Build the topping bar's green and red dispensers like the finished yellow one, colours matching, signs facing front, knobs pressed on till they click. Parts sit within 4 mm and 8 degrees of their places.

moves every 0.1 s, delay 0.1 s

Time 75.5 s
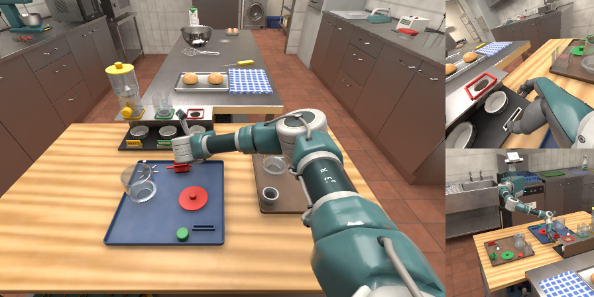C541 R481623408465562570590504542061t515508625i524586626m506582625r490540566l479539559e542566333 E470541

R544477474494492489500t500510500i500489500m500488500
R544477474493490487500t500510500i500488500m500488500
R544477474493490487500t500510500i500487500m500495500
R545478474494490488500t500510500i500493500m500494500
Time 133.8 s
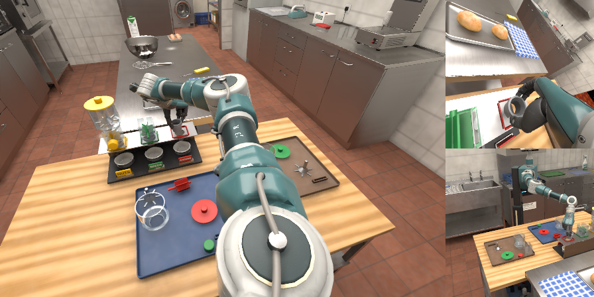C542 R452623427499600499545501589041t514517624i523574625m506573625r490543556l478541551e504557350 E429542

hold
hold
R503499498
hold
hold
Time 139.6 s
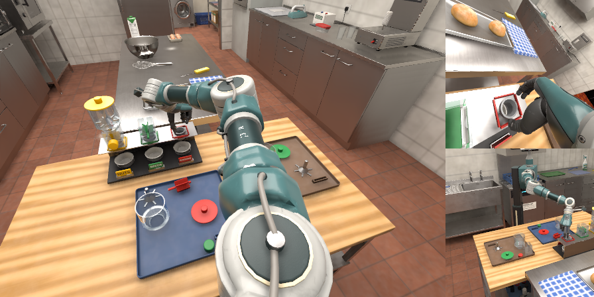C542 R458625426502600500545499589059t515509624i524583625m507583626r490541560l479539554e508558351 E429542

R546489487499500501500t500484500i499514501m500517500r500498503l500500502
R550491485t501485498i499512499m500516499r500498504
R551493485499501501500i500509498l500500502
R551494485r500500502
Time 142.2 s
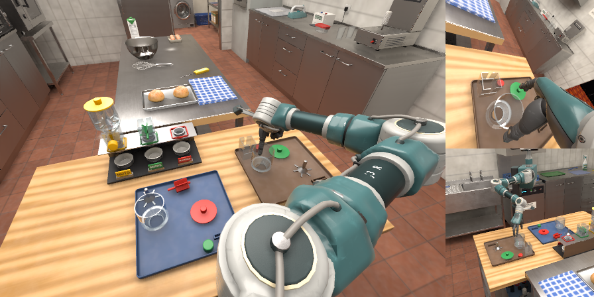C542 R541629401500600500545500589096t515488623i524604625m507607625r490540566l479539559e580560314 E429542

hold
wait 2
R499505499
R500512499
R500517499
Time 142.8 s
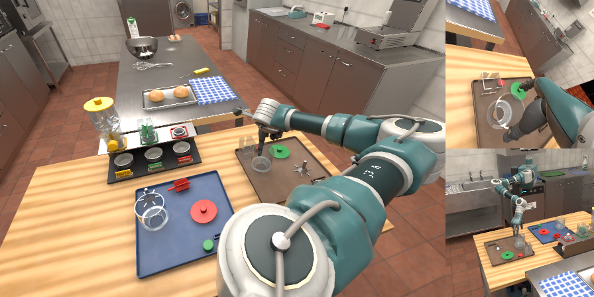C542 R541630400500600500545500589096t515488623i524604625m507607625r490540566l479539559e580560314 E429542

R500518499e497506504
R500515499e496508505
R499511499t500508501i500497500m500497500
R499507499t500510501i500495500m500494500
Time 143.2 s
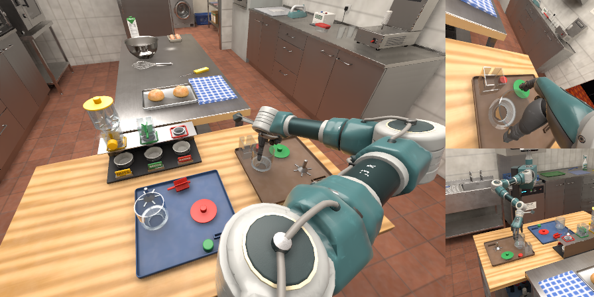C542 R541636400500600500545500589096t515488623i524604625m507606625r490540566l479539559e579561315 E429542

R499504499t500509501i500496500
Ri500503499m500494500
Rt500502501i500505499m500494501
hold
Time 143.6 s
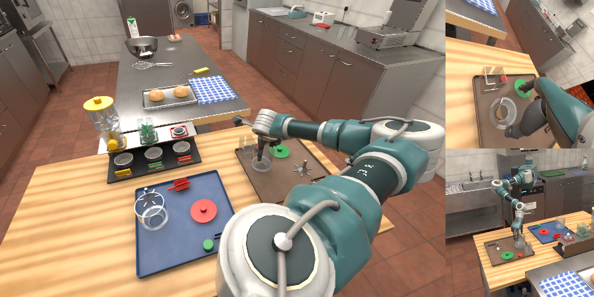C542 R541638401500600500545500589090t515495624i523600626m507599625r490540566l479539559e579561316 E429542

Rm500495500
Rt500503501m500500499
Rt500512501i500496501m500497499r500500499l500500499
R499500499t500521501i500491502m500493500r500500497l500500497
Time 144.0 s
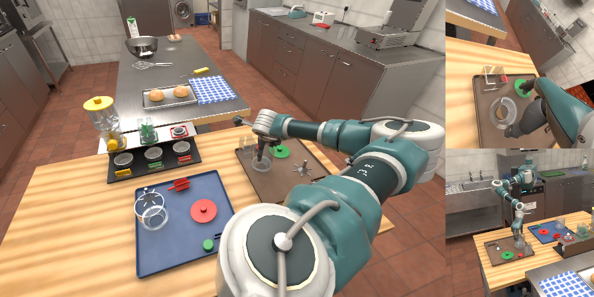C542 R541638401500600500545500589090t516495624i523603625m507597625r490540566l479539559e579561316 E429542

Rt500524501i500489503m500488500
Rm499486500r500500497
Rt500522500i499490502m499484500r500500497l501501498
R499498499m500485500l501501498
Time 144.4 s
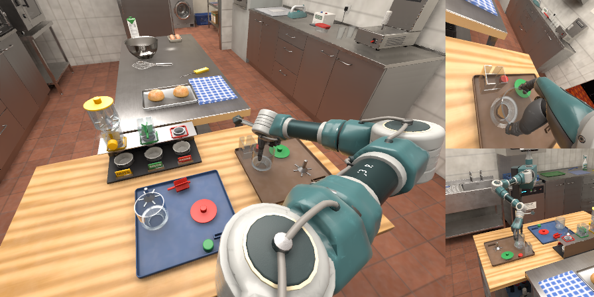C542 R541638401500600500545500589084t515499625i524600626m506597625r490540562l479540556e579562316 E429542

R499491499r500500497l501501498
R498481498i500492501r500500497l500500498
R490473494e501495499
R480469489r500501498l500500498e501497499
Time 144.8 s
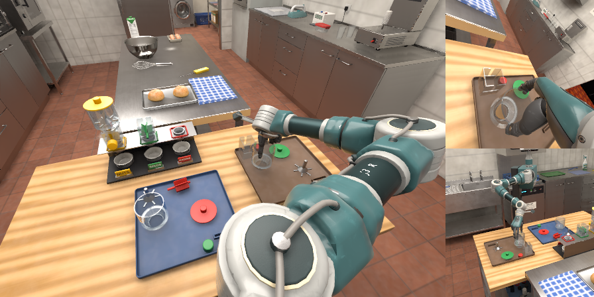C542 R541633400500600500545500589083t515499625i524598626m506596625r490540559l479541553e579560315 E429542

R469466485500499500500e498498503
R462465483500498501500
R457465482499496501500t500523500r499501499l500501499
R456465484499494501500
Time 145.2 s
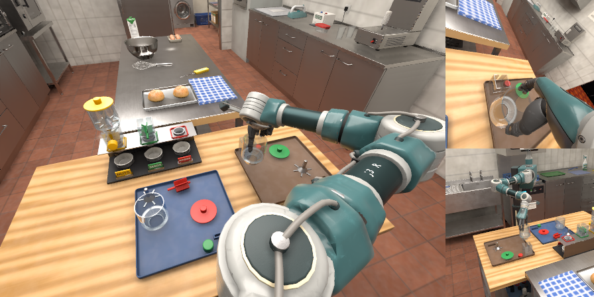C542 R528620394499600501544500590083t516499625i524598626m507596625r490541558l479541552e579559315 E429542

R454465490500493501500e486499518
R453466496500494501500r500501499e480501524
R451467503500494501500e474499529
R451469510500495501500e468497532
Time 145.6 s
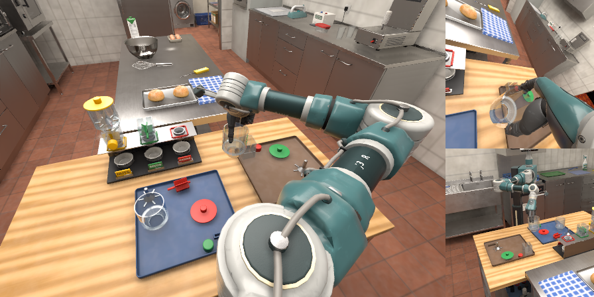C542 R509605391498600500536501593083t515499625i524598626m507597625r490542557l478542551e574557322 E429542

R452471515500495500500e465498532
R452472519500495500500e461500531
R451474520500496500500
R450477520501496500500
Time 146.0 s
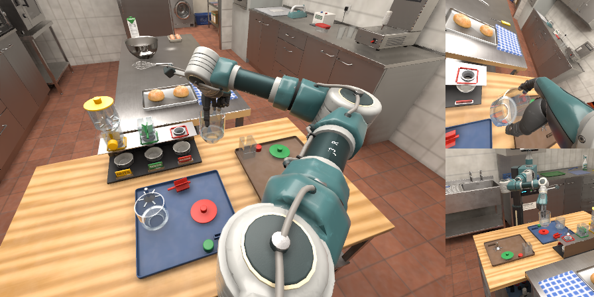C542 R489593398497600499529501596083t515499625i524598626m507597625r490542556l478542551e560556335 E429542

R449480519501497500500
R448482518501497500500
R447485516501497500500
R446488514501497500500
